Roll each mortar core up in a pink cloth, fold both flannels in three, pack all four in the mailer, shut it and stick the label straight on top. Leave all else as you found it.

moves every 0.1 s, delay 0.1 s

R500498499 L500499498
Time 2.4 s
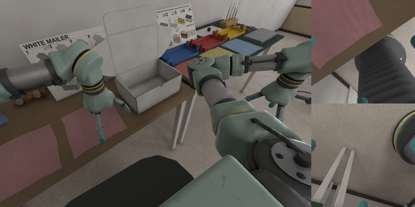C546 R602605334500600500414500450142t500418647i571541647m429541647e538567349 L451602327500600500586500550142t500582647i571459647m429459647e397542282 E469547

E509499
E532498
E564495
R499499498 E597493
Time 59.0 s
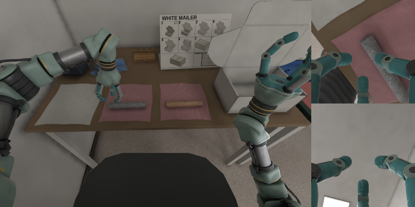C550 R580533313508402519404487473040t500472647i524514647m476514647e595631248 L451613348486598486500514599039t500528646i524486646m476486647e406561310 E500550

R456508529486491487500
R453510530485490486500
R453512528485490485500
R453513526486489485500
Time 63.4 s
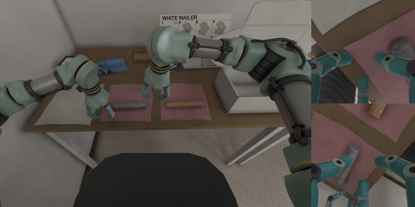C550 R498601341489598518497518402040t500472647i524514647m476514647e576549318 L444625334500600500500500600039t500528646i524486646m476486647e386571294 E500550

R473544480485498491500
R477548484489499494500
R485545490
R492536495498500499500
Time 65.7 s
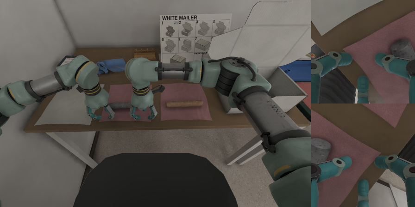C550 R489625333500600500500500400040t500472647i524514647m476514647e558562320 L444626334500600500500500600039t500528646i524486646m476486647e387572294 E500550

R501506500 L499506501
R501505499 L500505501
R501505499 L501504500
R501504499 L501503499
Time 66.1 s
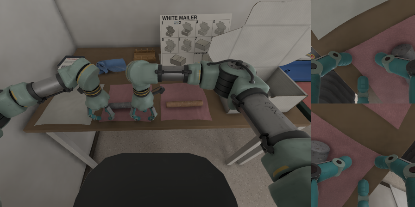C550 R489628334500600500500500400040t500472647i524514647m476514647e557564319 L444628334500600500500500600039t500528646i524486646m476486647e387573294 E500550

R501503499 L501503499
R500502499 L501502499
L501501499
R501500499
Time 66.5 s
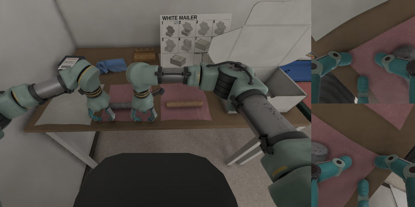C550 R489629334500600500500500400040t500472647i524514647m476514647e557565319 L444630334500600500500500600039t500528646i524486646m476486647e387574293 E500550

hold
hold
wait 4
R501500499
R501501499500500501500 L502499499
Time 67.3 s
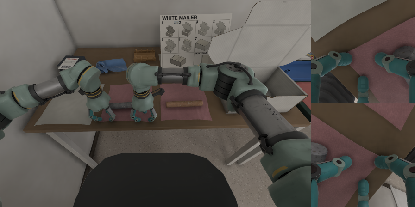C550 R489630334500600500500500400040t500472647i524514647m476514647e557565319 L444630334500600500500500600039t500528646i524486646m476486647e387574293 E500550

R501502499 L502500500
R501501500
hold
L501500499
R501501499
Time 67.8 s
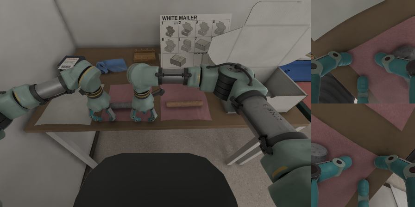C550 R489630334499600500500500400039t500472647i524514646m476514647e558566319 L444630335500600500500500600039t500528646i524486646m476486646e387575294 E500550

Li501500501m499500500
hold
Rt500505500i497498500m503498500 Lt500497500i498501500m503502500
R501501501i496497500m504497500 L501500501t500496500i496502500
R501501502t500505500 L501500502t500496500m504502500
R501501502t500505500i496498500m504497500 L501500503t500496500i497502500m504503500
R502501502t500505500i496498500m504498500 L500500503t500496500i497502500m504503500
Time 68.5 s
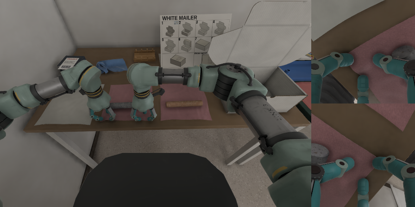C550 R488630335499600500500500400032t500477647i520512646m478512647e557566319 L444630335500600500500500600033t500525646i521488646m478487647e388575294 E500550

R502501503t500505500i496498500m505498500 L500500503t500496500i497502500m505503500
R502501503t500505500i496498500m505498500 L500500503t500496501i497502501
R502502504t500505500i496498501m501500500 L500500503t500496500i497502500m501500499
R502502504t500505500i496498500 L500500504t500495500i496502500m501500499
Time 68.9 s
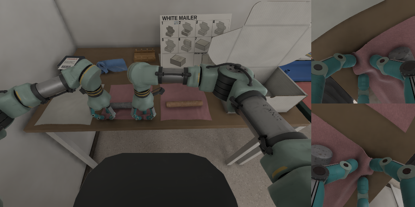C550 R488630336499600500500500400023t500483647i516510646m480511647e557566319 L444630337501600500500500600026t500520647i518490646m479489647e388574295 E500550

R502502504t500505500i496497500 L500501504t500495500i495503500
R502502503t500505500i496497500 L500500503t500495500
R502501503t500505500i496497500 L500500503t500495500i496503500
R502501503t500505500i496497500 L501500503t500495500i496503500m501500500
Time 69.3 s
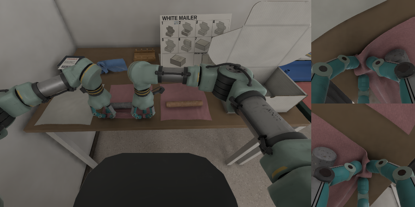C550 R488630337499600500500500400016t500489647i511507647m479512647e557566319 L444630338501600500500500600019t500514647i512493647m478488647e388574295 E500550

Rt500505500i496497500 Lt500495500i496503500
Rt500506500i496497500 Lt500495500i496502500
Rt500506499i499499499 L500500499t500495500i496502500
Rt500506496i493495496m507496497 Lt500494500i495503500
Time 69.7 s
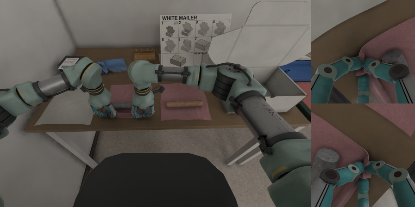C550 R489630338499600500500500400011t500494648i508506648m480511647e557566319 L444630339501600500500500600013t500508647i509495647m479488647e389574296 E500550

Rt500514491i483488488m517490491 Lt500498499i498502499m502500500
Rt500521486i474482480m525486485 Lt500489494i487508492m513507495
Rt500523485i472481478m521488486 Lt500481488i477514483m523513488
Rm518490488 Lt500476484i472518477m526515483
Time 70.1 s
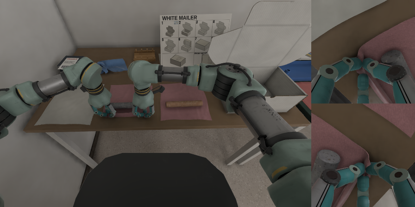C550 R489630338499600500500500400002t500495647i507508647m490506643e557566319 L444630339500600500500500600009t500507648i508494648m482490646e389574296 E500550

Lm517510488
Lm513509490
Lm513509491
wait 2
R501499499 L500498499i474518478
R501496499 L501495499
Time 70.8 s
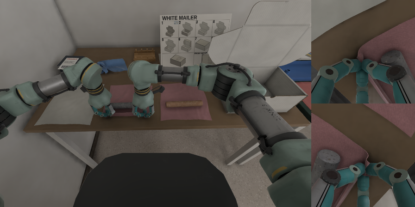C550 R489630338499600500500500400001t500496647i506508647m490506642e557566319 L444630339500600500500500600000t500505647i506493647m494495641e389574296 E500550

R500493500 L501492499
R501489501 L502489500
R501488502 L501487501
R501488503 L501487502
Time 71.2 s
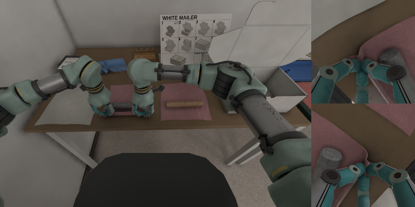C550 R489628338500600500500500400001t500496647i506508647m490506642e557565319 L445628339500600500500500600000t500505647i506493647m494495641e389573296 E500550

R500489504 L501488502
R500489505499500500500 L502489503
R501489506 L501490505499500501500
R501490506498500500500 L501490506498500501500
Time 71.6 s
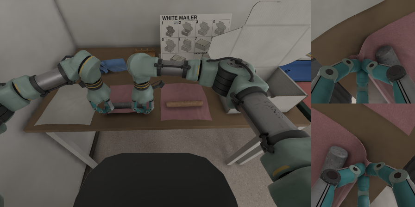C550 R488624340500600500500500400001t500496647i506508647m490506642e556562320 L445624340500600500500500600000t500505647i506493647m494495641e389570297 E500550

R501491507498500500500 L501491507498500500500
R501492507497500500500 L501491507498500500500
R501492508497500500500 L501493508497500500500
R501493508497500500500 L501493509497500500500
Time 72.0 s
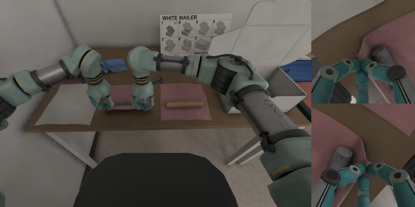C550 R488622343500600496500496400001t500496647i506508647m490506642e555560320 L445622343500600497500503600000t500505647i506493647m494495641e391568299 E500550

R501494509497500500500 L501494510497500500500
R501496509497500500500 L501495509496500500500
R501496510496500501500 L501496509496500500500
R501496510496500501500 L500496510496500500500
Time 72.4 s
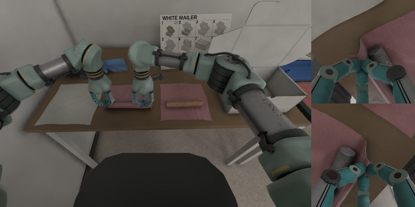C550 R488620346500600492500492400001t500496647i506508647m490506642e552559320 L445620346500600492500508600000t500505647i506493647m494495641e394566302 E500550

R501497510496500500500 L501496510496500500500
R501497510496500500500 L501497510496500501500
R501497510496500500500 L501497510496500501500
R501497509496500500500 L501497510496500500500
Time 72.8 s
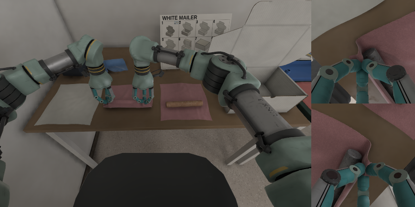C550 R488620350499599487500487401001t500496647i506508647m490506642e549559320 L445619350500599487500513599000t500505647i506493647m494495641e398564304 E500550

R501498507497500500500 L501498508497500500500
R502499505498500500500 L501498505498500500500
R501499502 L501498502
hold
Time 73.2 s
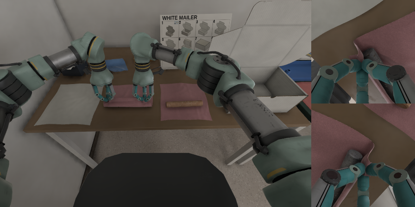C550 R488619353499599483500483401001t500496647i506508647m490506642e545559319 L445619353500599483500517599000t500505647i506493647m494495641e401562307 E500550

hold
R501498499500500500500
hold
hold
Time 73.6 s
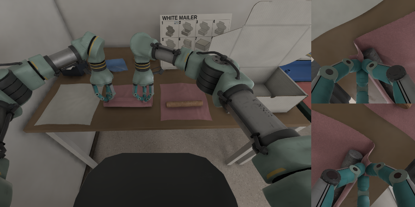C550 R488619353499598483500483402001t500496647i506508647m490506642e544559319 L445619353500599483500517599000t500505647i506493647m494495641e402562307 E500550

R502499498
hold
hold
hold
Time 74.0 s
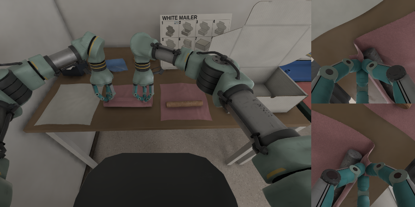C550 R488619353499598483500483402001t500496647i506508647m490506642e544559319 L445619353500599483500517599000t500505647i506493647m494495641e402562307 E500550

R501498500 L500499501
R501498502 L500499502
R501499505501500500500 L501499505
R501500506 L501499506
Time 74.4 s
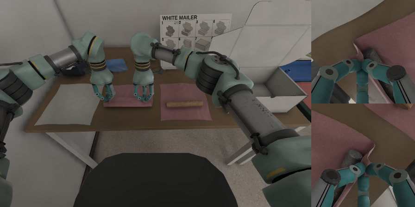C550 R488619354499598483500483402001t500496647i506508647m490506642e544559319 L445619354500599483499517599000t500505647i506493647m494495641e402562307 E500550

R501500507502500500500 L501500507501500500500
R501500507 L501500507502500500500
R501500507502500500500 L501501507
R501501507 L501501507502500500500
